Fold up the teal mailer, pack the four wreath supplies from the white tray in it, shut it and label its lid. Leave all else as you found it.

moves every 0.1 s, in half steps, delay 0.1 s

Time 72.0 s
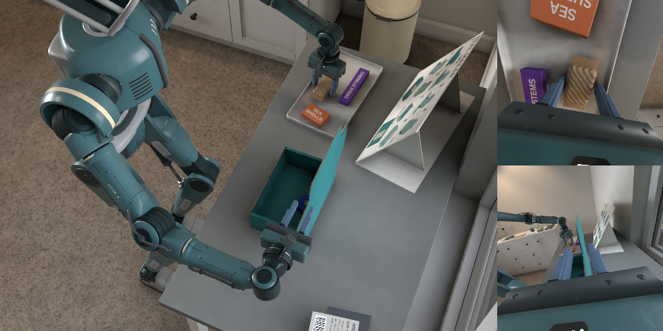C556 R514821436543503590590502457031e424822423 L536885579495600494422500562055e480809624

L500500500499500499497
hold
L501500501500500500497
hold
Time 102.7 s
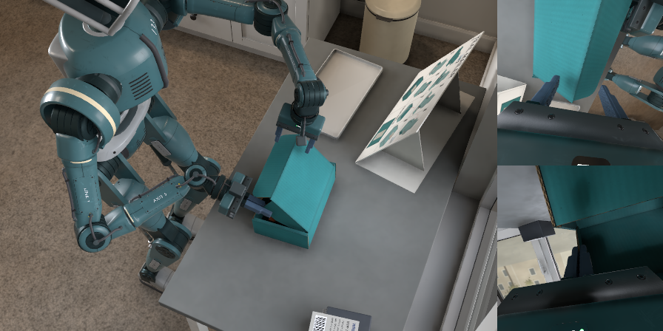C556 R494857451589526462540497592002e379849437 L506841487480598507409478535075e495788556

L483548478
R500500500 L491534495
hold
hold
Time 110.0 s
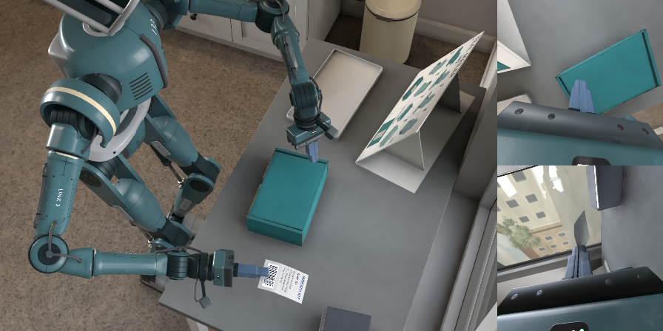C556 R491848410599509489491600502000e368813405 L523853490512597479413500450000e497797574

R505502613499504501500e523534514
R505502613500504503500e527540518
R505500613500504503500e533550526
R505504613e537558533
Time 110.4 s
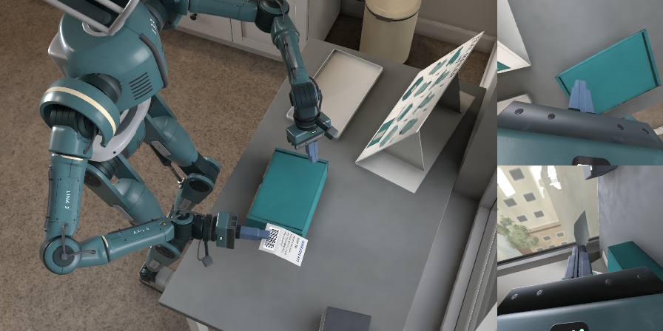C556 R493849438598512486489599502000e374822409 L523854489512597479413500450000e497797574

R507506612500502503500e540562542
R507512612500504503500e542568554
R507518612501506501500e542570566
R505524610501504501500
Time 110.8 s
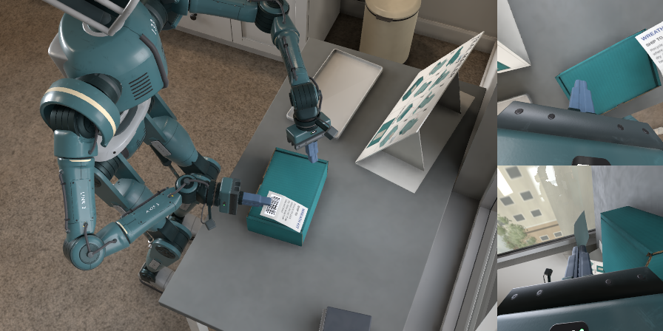C556 R494851460598513484487599502000e383837420 L523853489512597479413500450000e497797574

R504524603500504503500
R503514564
R502504521
hold
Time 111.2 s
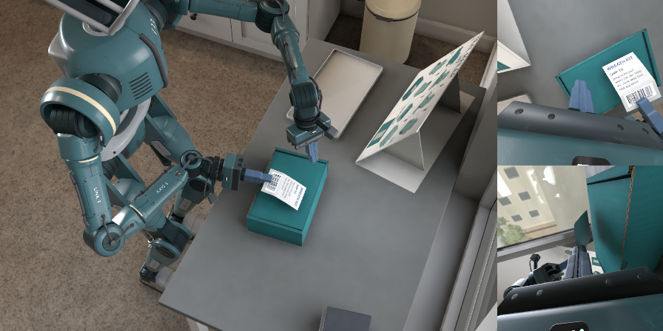C556 R495854475597514482486599502000e388845431 L523854489512597479413500450000e497797574

hold
L500500500
hold
R501508499 L494504480
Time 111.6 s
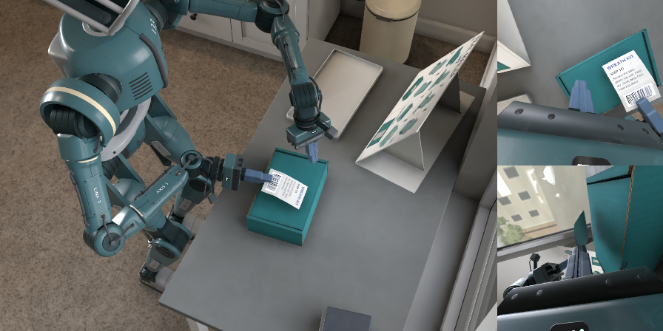C556 R495854475597514482486599502000e388845431 L523854489512597479413500450000e497797574

R504522498501500499500 L483510448
R504532498 L476516424
R501530499 L473516419
R500528500 L474526426
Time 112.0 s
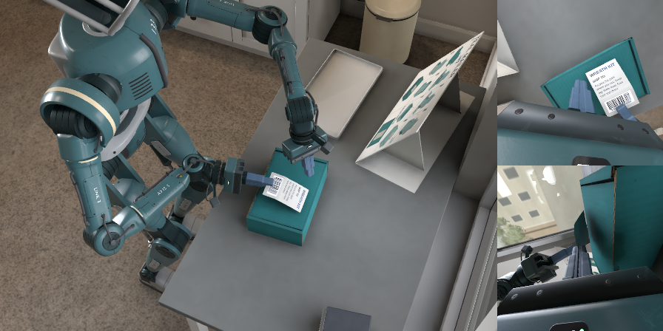C556 R495860474597514482487599503000e387846432 L517857473512597479413500451000e494799560

R500526500 L477544437
R500520500 L485548455
R500510500 L494538480
L500528497
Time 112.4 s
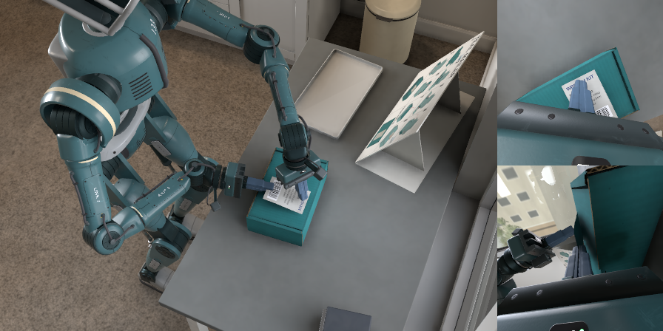C556 R495864475597514482487599503000e387847433 L514866466512597479413500451000e489803549

L501526501
L500520500
hold
L501510499
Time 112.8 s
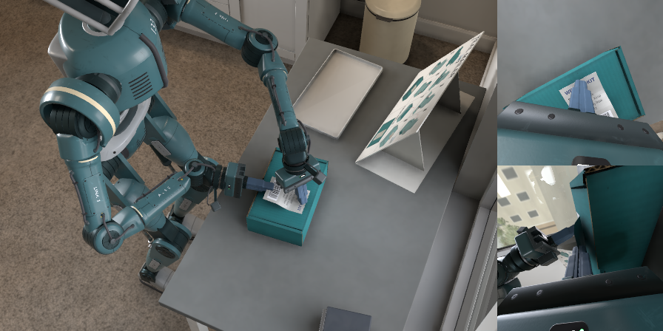C556 R496864475597514482486599503000e387847433 L514868466512597479413500451000e488804549

hold
hold
R500498500500500500512
hold
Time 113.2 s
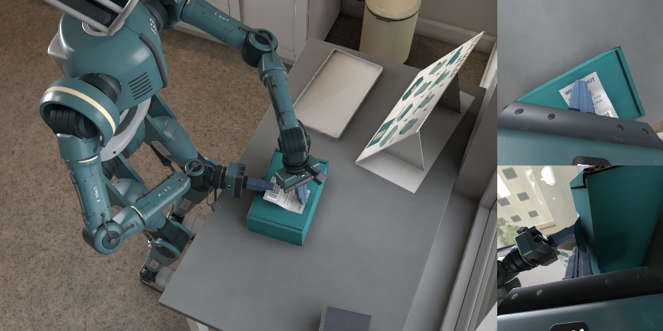C556 R496864475597514482486599503001e387847433 L514868466512597479413500450000e488804549

R500498500
R497500500
R483498506
R465498511
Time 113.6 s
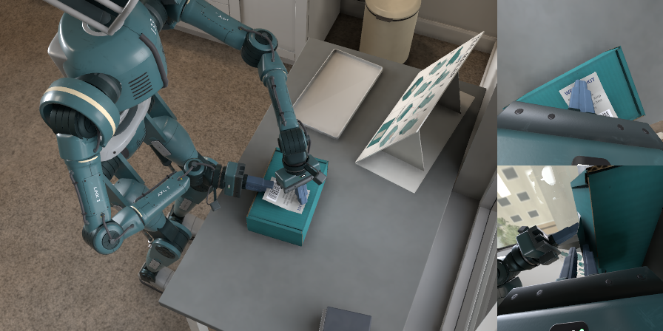C556 R494863475597514482487599503013e386847433 L514868466512597479413500450000e488804549

R455496504e471494486
R450492491e467486477 L499508501
R441486471e453472460 L486498506e509494514
R431478453 L469490512
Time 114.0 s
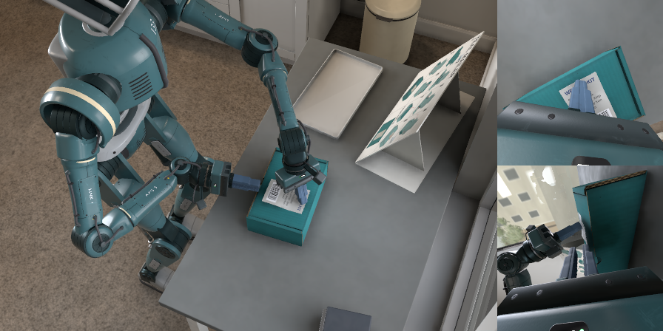C556 R481861472597514482486599503013e378844428 L513868466512597479413500451000e489804550

R427474443 L456490516
R432476449 L455500518
R461486468 L472514512
R488494489499500499500 L492520503
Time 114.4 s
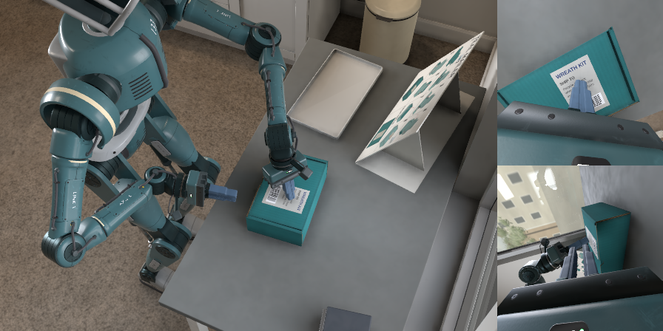C556 R469857463597514482486599503013e366833418 L505868469512597479413500450000e491805555

L500514500
L497510500
L485500505
L469490512
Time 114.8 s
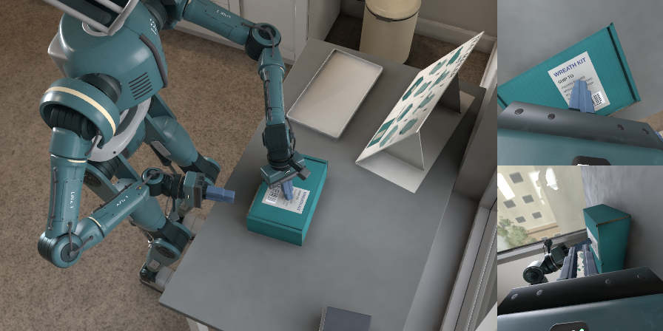C556 R469857463597514482487599503013e366832418 L504868470512597479413500450000e491805556

L456490516
L455498518
L472514512
L492522503
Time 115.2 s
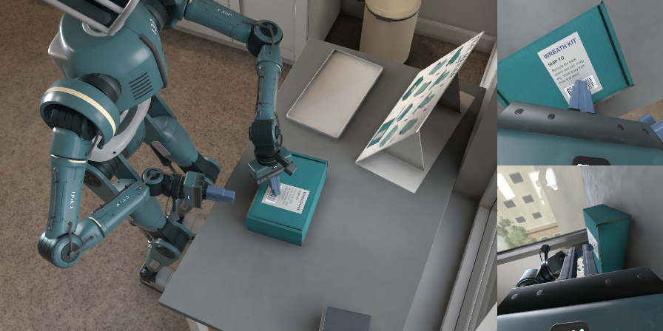C556 R469857463597514482487599502013e366832418 L496868473512597479413500450000e492807559

hold
L501512499
hold
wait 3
R503502497
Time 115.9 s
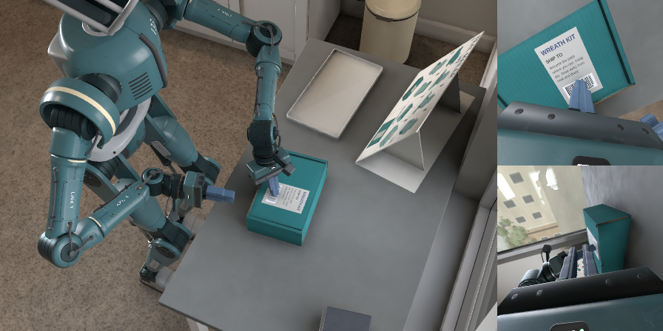C556 R469857463597513482487599502013e366833418 L496869473512597479413500450000e491807559

hold
hold
hold
R495486465500500500540 L503480503500500500540e507482504
R489470431500498500540 L505448513500500500540
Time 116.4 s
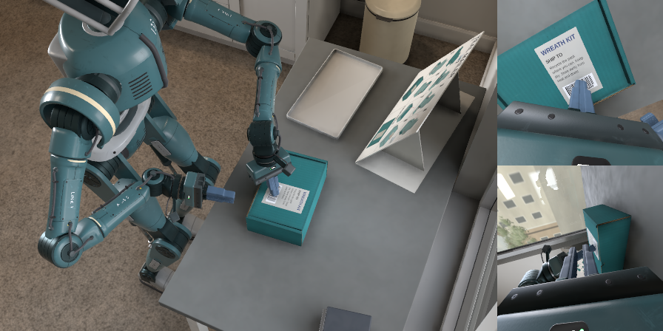C556 R469857462597514482487599503013e366830416 L496868473512597479413500450000e492806560

R486462417500498500540 L515428536500500500540
R486460420500500500540 L523432566500500500540
R486462420500500500535 L530436579500500500540
R487466424 L529442580501502501540
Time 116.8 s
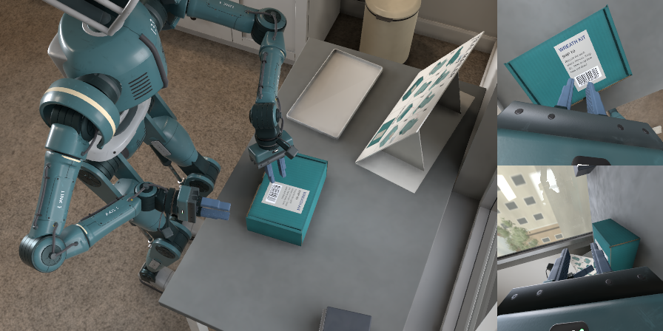C556 R466848444597514482487599503049e361810405 L500854483512597479413500450033e497799572

R493478452 L526456586501502501533
R498492484 L522474596e503478595
L520484600
L520484600
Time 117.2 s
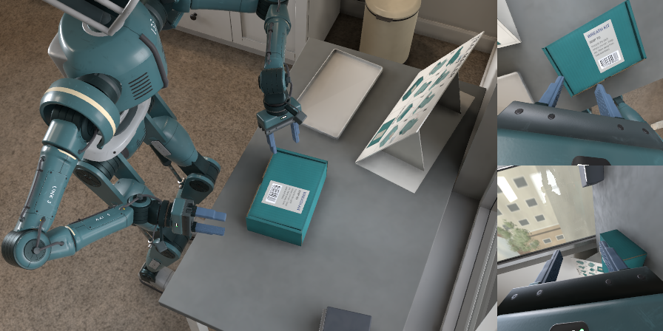C556 R465844435598513482487599503071e359802402 L506845505512597479413500451070e497794592

L519486599
L519488593
L512492556
L505498518
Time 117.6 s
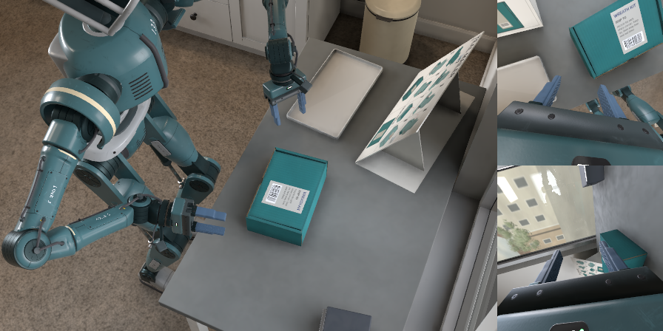C556 R465844436597513482487599503071e359802403 L510842524512597479413500451070e493793610

L499500499500500500500
hold
hold
hold
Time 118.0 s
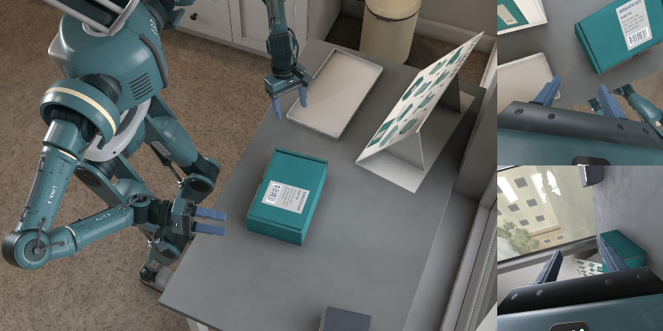C556 R465845435597513482487599503071e359802403 L509842524512597479413500451070e493793610

L501500499
hold
hold
hold
hold
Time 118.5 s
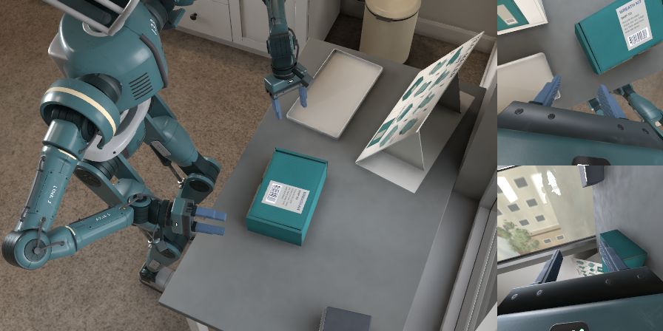C556 R465845435597513482487599503071e359802403 L509842524512597479413500451070e493793610

hold
hold
hold
hold
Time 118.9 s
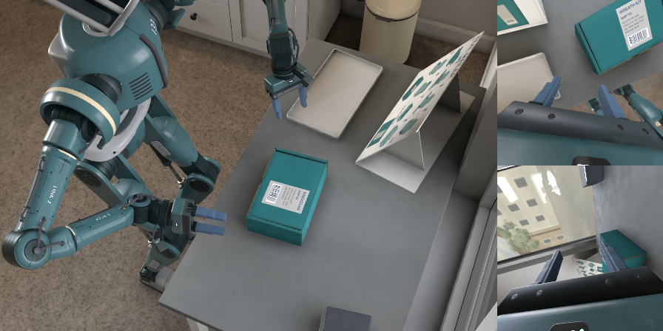C556 R465845435597513482487599503071e359802403 L509842524512597479413500451070e493793610

done
